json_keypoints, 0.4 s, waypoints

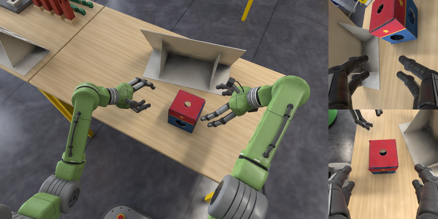R 654 -99 208, 1 60 -80, 100 -2 0, 126, tips 18 -72 147, 18 71 147, -18 71 147, -18 -71 147. L 619 162 136, 67 -46 -58, -68 -7 -73, 60, tips 19 38 147, 18 -38 147, -18 -37 146, -18 38 147. Base. Camera 254 -95 851, 42 20 -89, 45 -89 1
{"right": {"points": [652.3, -171.7, 303.8, 580.7, -97.9, 208.1, 726.8, -100.3, 208.4], "thumb": [18.4, -71.5, 146.7], "index": [18.4, 70.9, 147.0], "middle": [-18.4, 71.1, 147.2], "ring": [-18.4, -71.2, 146.5]}, "left": {"points": [537.7, 217.0, 205.0, 591.7, 159.2, 106.4, 645.5, 164.6, 164.9], "thumb": [18.7, 38.0, 146.6], "index": [18.4, -37.7, 146.9], "middle": [-18.4, -37.2, 146.2], "ring": [-18.4, 37.6, 146.6]}, "base": [0.0, 0.0, 0.000]}

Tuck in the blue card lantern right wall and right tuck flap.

{"done": true}
